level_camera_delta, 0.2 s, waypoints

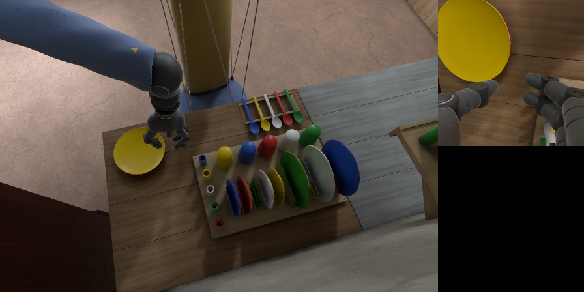R -173 783 348, -15 98 -9, 95 17 26, 38, tips 0 -31 177, 15 30 178, -15 30 178. Base. Camera 927, 1 92 39, 100 -1 0

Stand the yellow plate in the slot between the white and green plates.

R458530528502501509500t500500500i500500500m500500500 B500500500
